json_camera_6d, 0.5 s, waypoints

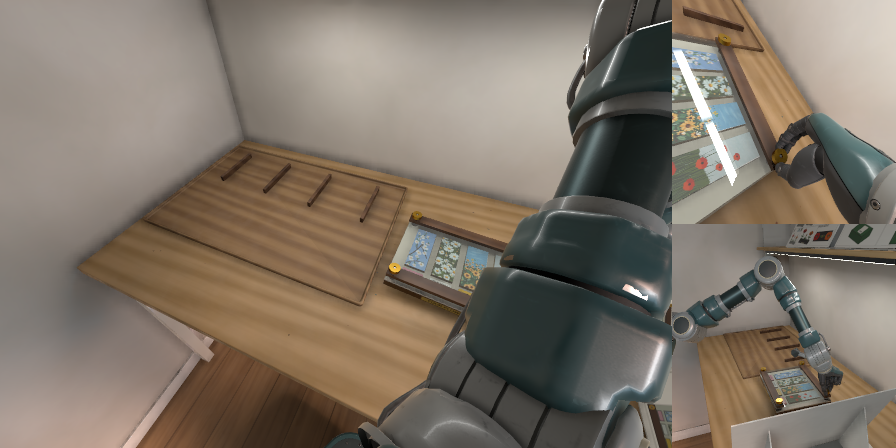R 459 61 622, 0 69 72, -16 -71 69, 15, tips 10 32 124, 23 62 125, 9 63 125, -10 42 56, -22 42 51. Base. Head -38 46. Camera 558, 0 -69 -72
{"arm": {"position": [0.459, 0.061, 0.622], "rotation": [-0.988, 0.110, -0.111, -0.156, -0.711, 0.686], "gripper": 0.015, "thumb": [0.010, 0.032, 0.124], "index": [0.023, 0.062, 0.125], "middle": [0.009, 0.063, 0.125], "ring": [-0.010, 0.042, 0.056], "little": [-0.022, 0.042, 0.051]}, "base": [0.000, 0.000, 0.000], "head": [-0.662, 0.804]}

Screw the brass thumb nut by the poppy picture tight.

{"arm": {"position": [0.458, 0.061, 0.621], "rotation": [-0.954, 0.215, -0.210, -0.301, -0.687, 0.661], "gripper": 0.018, "thumb": [0.009, 0.030, 0.123], "index": [0.024, 0.062, 0.125], "middle": [0.009, 0.064, 0.125], "ring": [-0.010, 0.042, 0.056], "little": [-0.022, 0.042, 0.051]}, "base": [0.000, 0.000, 0.000], "head": [-0.661, 0.804]}
